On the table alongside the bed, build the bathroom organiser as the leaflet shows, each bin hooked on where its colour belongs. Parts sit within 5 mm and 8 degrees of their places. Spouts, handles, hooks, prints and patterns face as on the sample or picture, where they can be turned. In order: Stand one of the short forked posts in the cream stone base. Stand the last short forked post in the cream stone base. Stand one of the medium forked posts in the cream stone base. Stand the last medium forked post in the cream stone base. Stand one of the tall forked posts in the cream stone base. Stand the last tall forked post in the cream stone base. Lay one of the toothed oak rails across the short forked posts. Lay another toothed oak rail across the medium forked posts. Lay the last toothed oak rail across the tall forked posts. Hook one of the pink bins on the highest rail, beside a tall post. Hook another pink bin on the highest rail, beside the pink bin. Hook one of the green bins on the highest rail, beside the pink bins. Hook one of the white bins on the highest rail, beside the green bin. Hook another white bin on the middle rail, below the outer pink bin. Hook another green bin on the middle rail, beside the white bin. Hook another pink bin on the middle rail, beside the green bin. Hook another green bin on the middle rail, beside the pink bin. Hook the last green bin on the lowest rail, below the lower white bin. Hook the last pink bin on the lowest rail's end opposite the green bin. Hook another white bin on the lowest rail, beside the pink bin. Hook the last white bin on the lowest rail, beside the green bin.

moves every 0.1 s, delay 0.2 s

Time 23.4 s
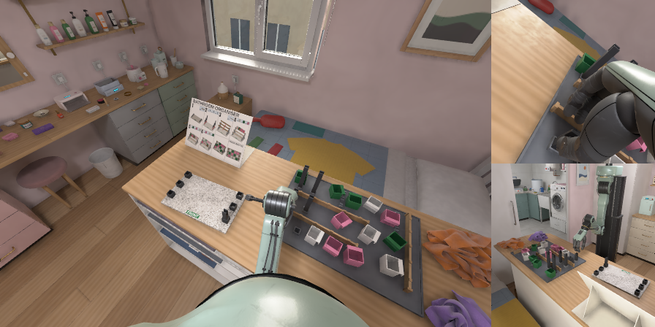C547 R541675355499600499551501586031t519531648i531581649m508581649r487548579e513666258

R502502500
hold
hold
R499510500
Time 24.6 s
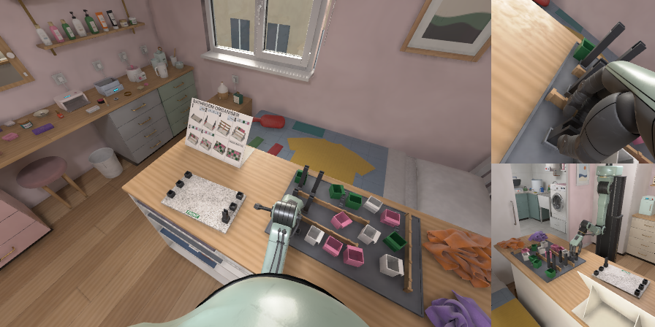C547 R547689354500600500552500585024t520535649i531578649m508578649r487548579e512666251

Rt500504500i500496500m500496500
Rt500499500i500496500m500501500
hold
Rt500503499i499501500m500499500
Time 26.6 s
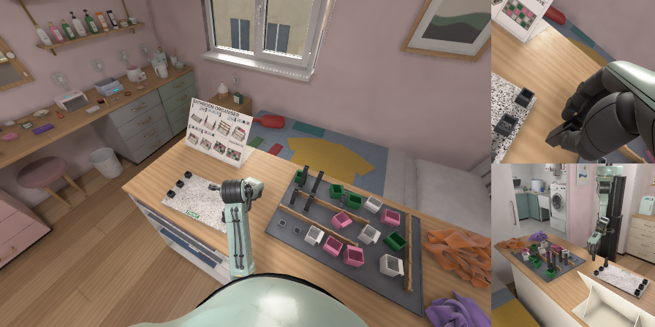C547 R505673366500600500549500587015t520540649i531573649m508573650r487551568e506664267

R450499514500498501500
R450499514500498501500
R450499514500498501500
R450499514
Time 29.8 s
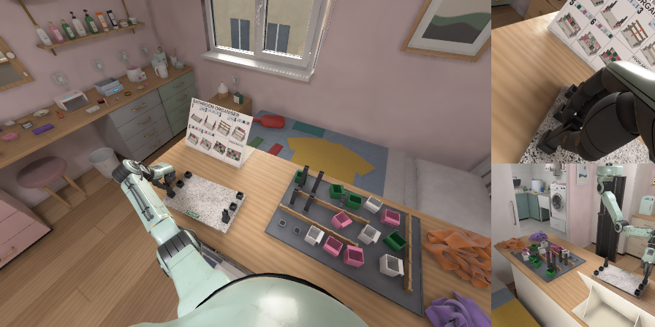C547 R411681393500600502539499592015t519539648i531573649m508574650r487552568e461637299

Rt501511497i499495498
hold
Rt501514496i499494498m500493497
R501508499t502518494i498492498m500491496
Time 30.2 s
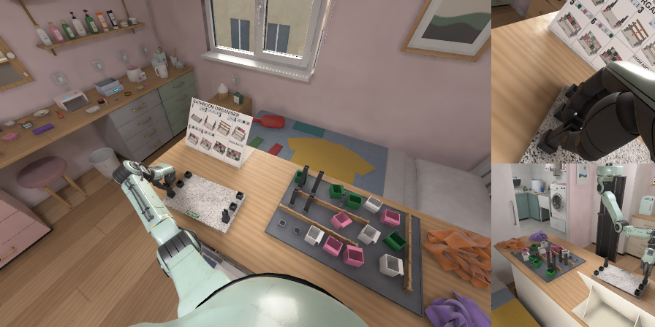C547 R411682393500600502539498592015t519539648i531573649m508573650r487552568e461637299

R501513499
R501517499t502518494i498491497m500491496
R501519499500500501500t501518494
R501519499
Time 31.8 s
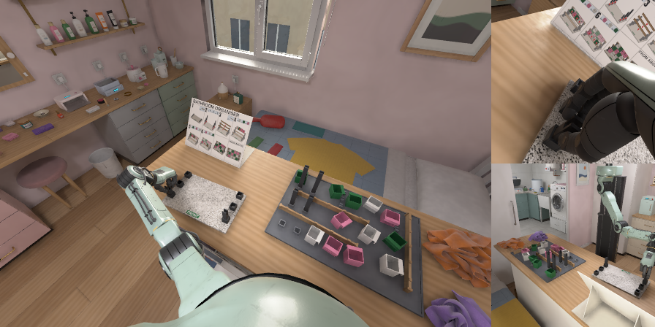C547 R411688393499600502539499592017t520538648i530574649m508574649r487552568e462638298

Rt500495500i500506500m500506500r500499503
Rt500494500r500499506
Rt500496500m500503501r500499506
R500498500m500501501r500499506
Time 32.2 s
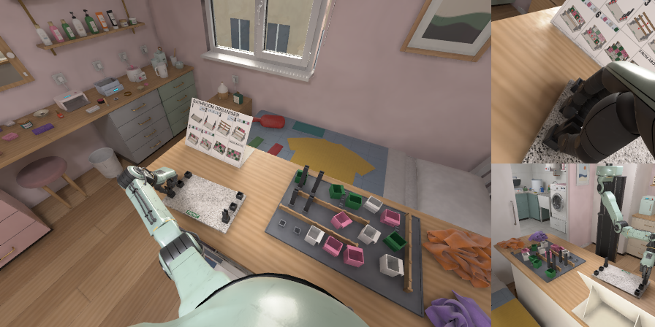C547 R412688392499600502539499592025t520534648i530579649m508578649r487551569e462638298

R500489500r500498505
R502480499r500498505
R511475498
R522475497
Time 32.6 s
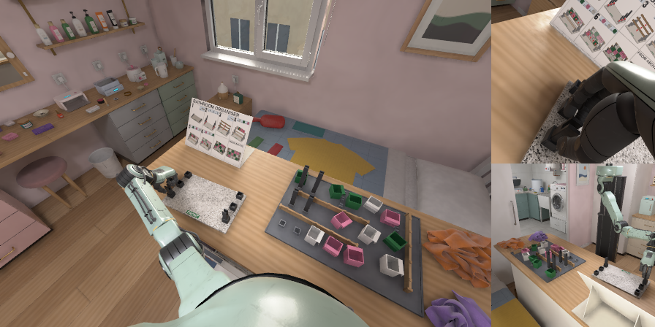C547 R412685392498600502539499592030t519531648i530581650m508580650r487549577e462638298

R537481496500501500500
R549488495499502500500m500501500
R555493493
R555494493499501499500
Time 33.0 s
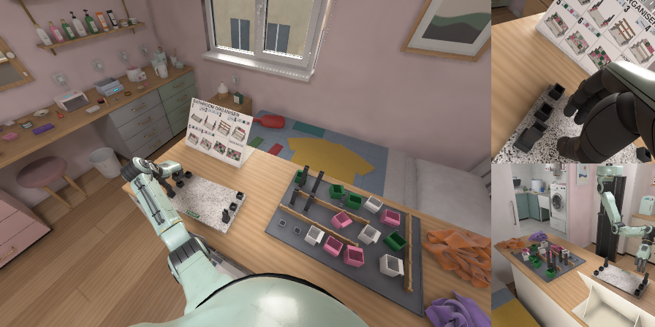C547 R424676391498600503540498592030t519531648i530581650m508580650r487548579e467642296

R555495493500502499500
R555495493
R555496493499502499500
R555496494499502499500
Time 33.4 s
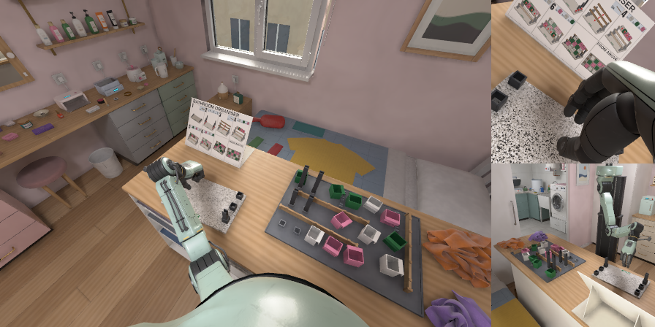C547 R448673388498600502542499591030t519531648i530581650m508581650r487548579e480651291

R555495494499502499500
R555495493
R554496493499502500500
R554496493
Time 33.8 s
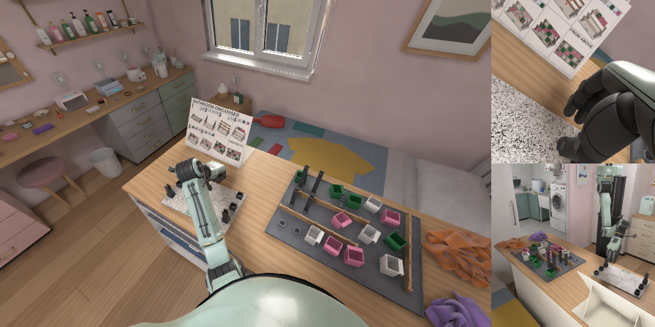C547 R472671385499600502544499590030t519531648i530581650m508581650r487548579e491656286

R554496494500502499500
R554496494
R554496493500502499500
R554496493
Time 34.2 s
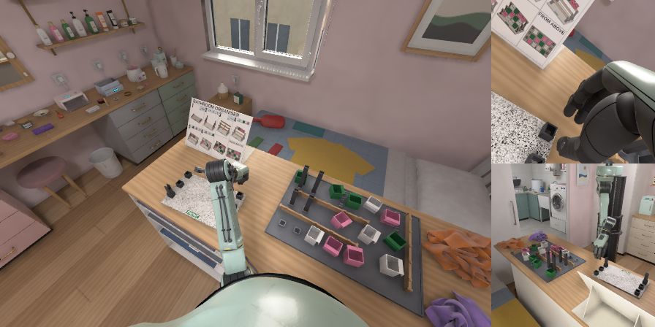C547 R496669382499600501546500589030t519531648i530581650m508581650r487548579e501659282

R554496493499502499500
R554496493
R554497494500502499500
R555497494
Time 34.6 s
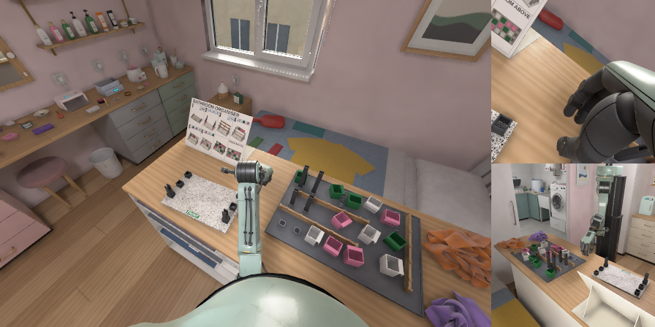C547 R520667379499600500548500588030t519531648i530581650m508581650r487548579e509660280

R554497493500501500500
R554497493500502500500
R554497494500502499500
R554498494499502499500
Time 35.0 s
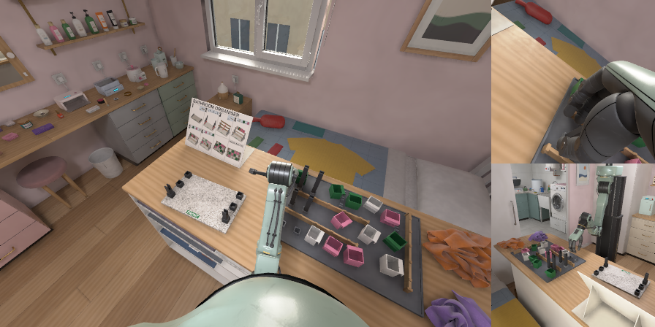C547 R544666376498600501550500587030t519531648i530581650m508581650r487548579e517660280

R553500493499502499500
R550502494
R538506495500501499500
R523510497
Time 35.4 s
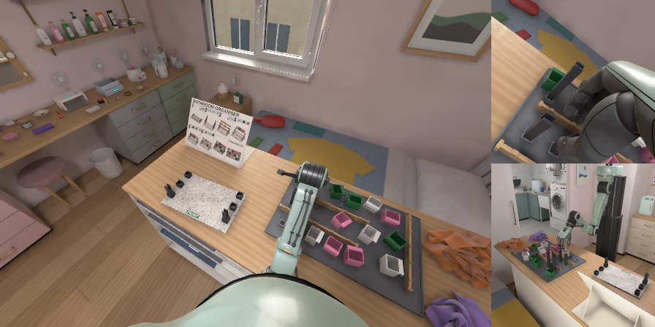C547 R568665373499600500552501585030t519531648i530581650m508581650r487548579e526658282

R510508499
hold
hold
hold
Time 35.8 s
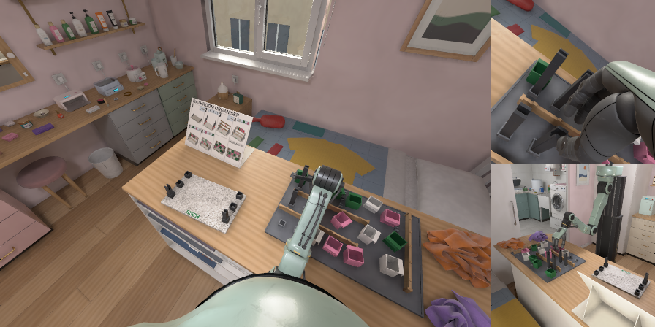C547 R577668372499600499552501585030t519531648i530581650m508581650r487548579e530658281

R499509499501501500500
R499517499
R499519499
R499517500t500501500m500498500
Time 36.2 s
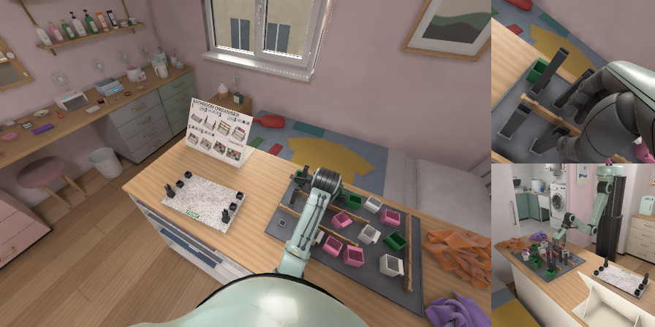C547 R577671371500600500553500585030t519531648i530581650m508581650r487548579e529658280

R500514500t500504500i500496500m500495500
R500510500m500495500
R500505499t500504500m500495500
Rt500504500i500496500m500495500
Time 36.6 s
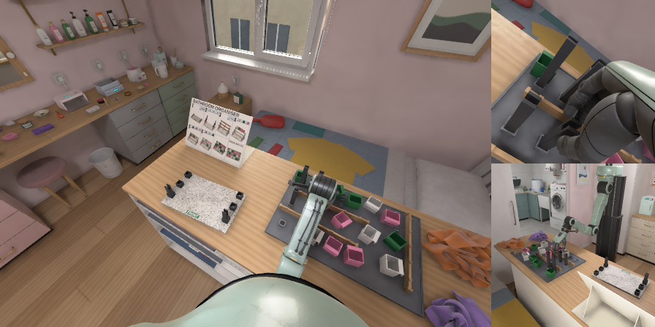C547 R577678371500600500553500585026t520534648i530579650m508578650r487548579e528660277

Rm500495500
Rt500504500i500496500m500494499
Rt500499500i500496500m500500499
Ri500496500
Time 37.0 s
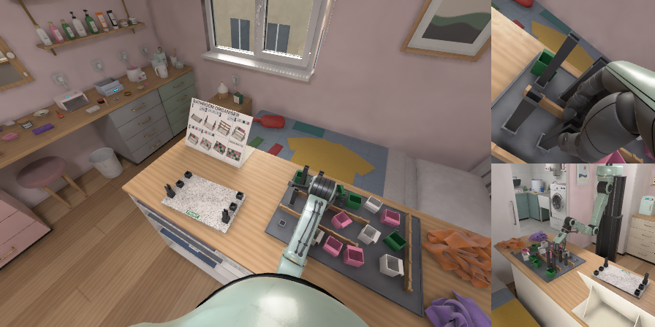C547 R577679371500600500553500585018t520537649i530574650m508573651r487548579e527660276

Rt500504499i500501500m500497499
Rt501510498i500499499m500495499r500500498
R500499500t501514497i499497499m500493498r500500496
R500491500i499495499
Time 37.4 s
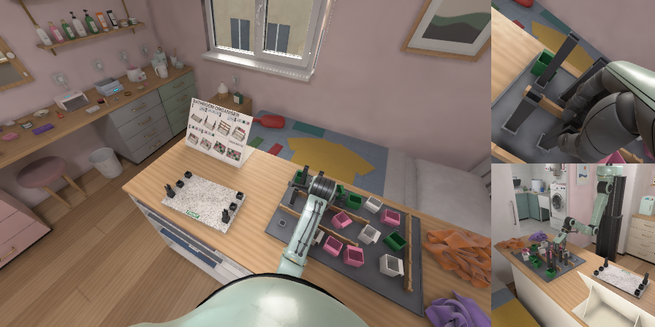C547 R577679371500600500553500585017t520536649i531573650m508572650r487548579e527660276

R499480499r500500496
R495471492i499495498m499493497r500500497
R488466484r500500497
R477465481t500513496i499494498m499492497r500501497
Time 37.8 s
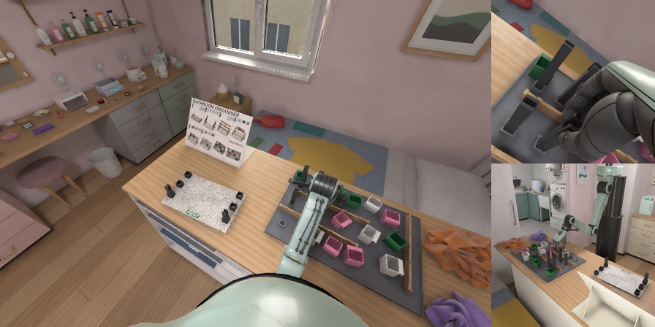C547 R577673371500600501553500585015t520538649i530573650m508572650r487549574e528660277

R467468482499499500500r500501497
R457478489499498500500r500501497
R451488497499497501500
R447495503499497501500m500493497r500501498
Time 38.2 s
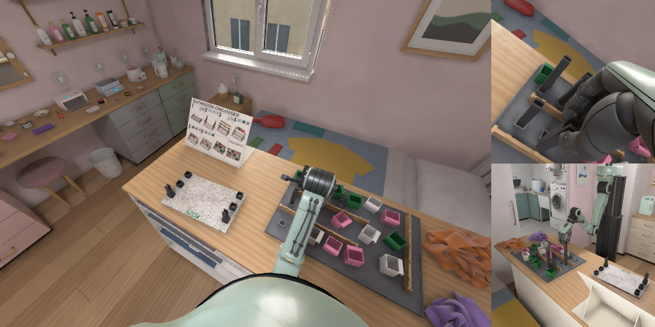C547 R565659363501600501553499585015t520538649i530573650m508572650r487549571e526660278

R446499505499497501500
R447501507499497501500
R448502508500497501500t500512497r500501499
R448503510500496500500
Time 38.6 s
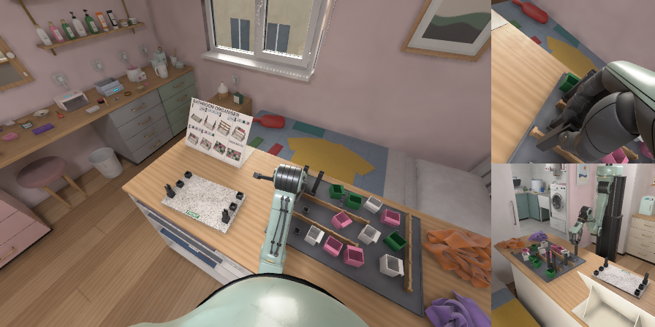C547 R542657364500600500549500587015t520538649i530573650m508572650r487551568e518661277

R448504510500496500500
R449505511500497501500
R449505511500497501500
R449506510500497501500
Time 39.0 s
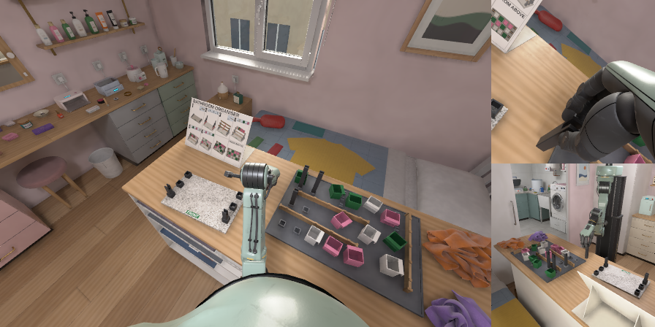C547 R519658369501600500544500590015t520538649i530573650m508572650r487551568e511661278

R450507510500497501500
R458511509
R468513507500498501500
R482513503
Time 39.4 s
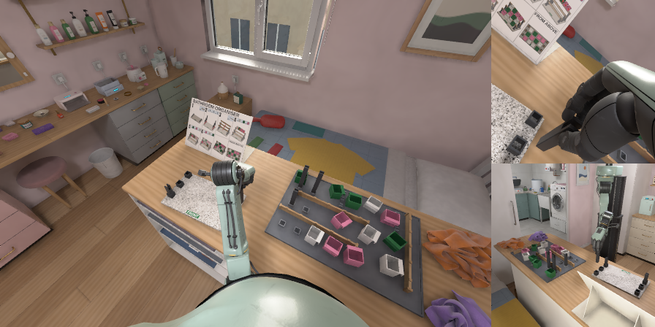C547 R497661373500600500541500591015t520538649i530573650m508572650r487551568e503660280

R495511500
R501506500
R501502500
hold
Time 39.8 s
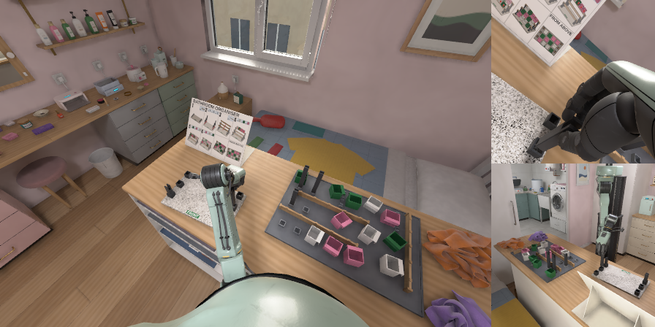C547 R490667375500600500539500592015t520538649i530573650m508572650r487551568e501661279

hold
R501501500500499500500
R501503500
R501505500500499500500
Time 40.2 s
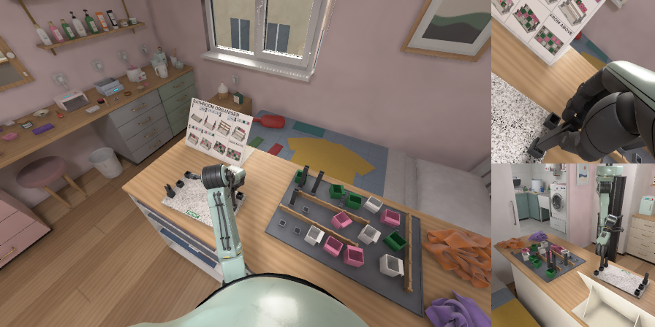C547 R490667375499600500539500592015t520538649i530573650m508572650r487551568e501661278

R500505500
R500504500
R500504500
R500504500
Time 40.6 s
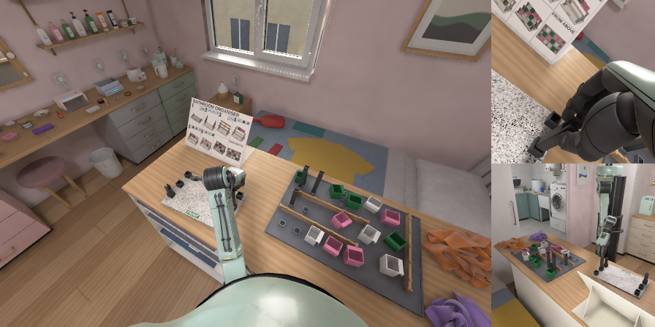C547 R491669375500600500538500593015t520538649i530573650m508572650r487551568e501661277

R500504500
R500505500
R500505500
R500504499
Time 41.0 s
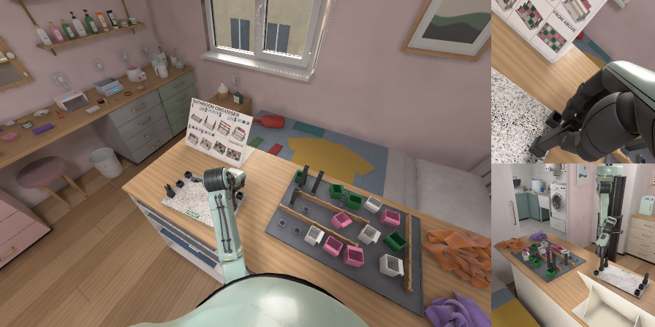C547 R491671375500600500538500592015t520538649i530573650m508572650r487551568e502662276

hold
R501503500
hold
R500503500t499515495m500491496
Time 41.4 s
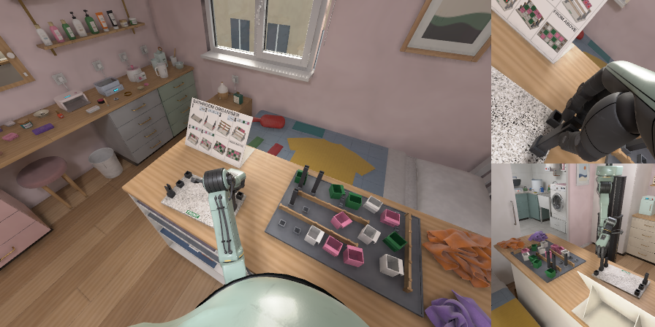C547 R491672375499600500538500593015t520538649i530573650m508572650r487551568e502662276

R500508500499500499500t500519494i499492497m499489495
R500513500
R500516499t500519494
R499517499
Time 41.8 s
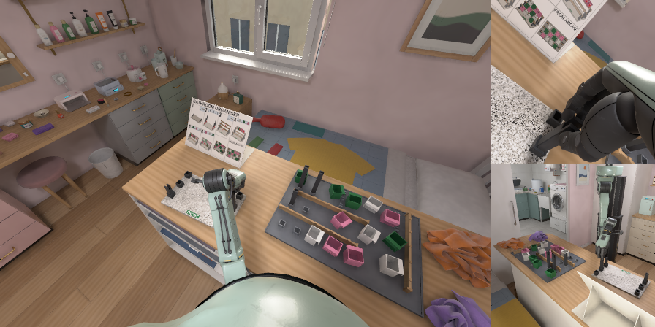C547 R491673375500600500538500593014t520539648i530572649m508571650r487551568e502662276

R499517500
R500516500
R500512500
Rt502520494i499492498m500490497
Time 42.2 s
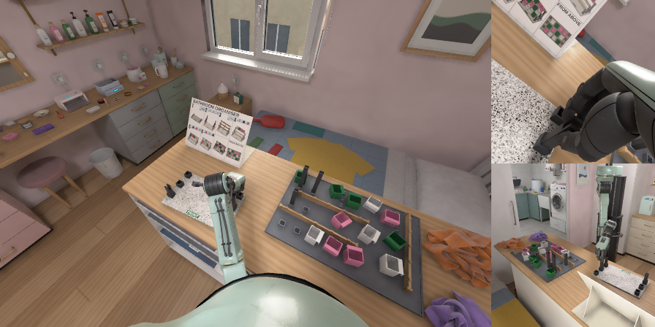C547 R490678375500600500538500593014t519539648i530572649m507571649r487551568e502662274

hold
hold
R500505500
R500501500t501515495i499494498m500493497
R500501500t500505499i500498499m500497499
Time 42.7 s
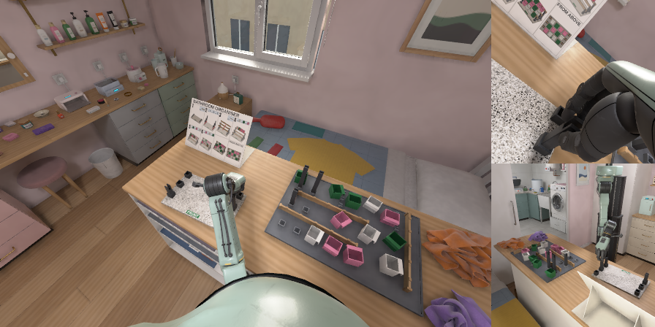C547 R490678376500600500538500593014t520538648i531572649m508571649r487551568e502663274

Rt500499500i500500499m500500499
Ri500501500m500501500
hold
Rt500499500i500501500m500501500
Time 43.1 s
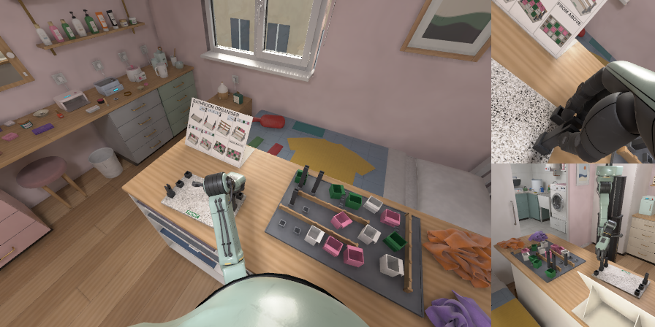C547 R491677375500600499538501593016t520537649i531572649m508572650r487551568e502662273

R500500500t500497500i500503500m500503500
Rt500494500i500507500m500509500r500499503
Rm500508500r500497507
Rt500498500m500505500r500497508
R500498500m500501500r500499507
